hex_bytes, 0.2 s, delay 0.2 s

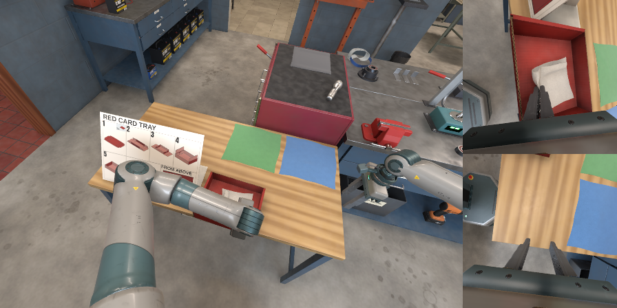R 516 728 389, -13 99 4, 25 0 97, 52. L 84 825 347, -6 90 44, 23 -41 88, 3. Base. Camera 1650, 6 78 62, 100 -8 0

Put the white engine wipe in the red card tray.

80080080080080080097780482D7FB7FB809805E35800800800
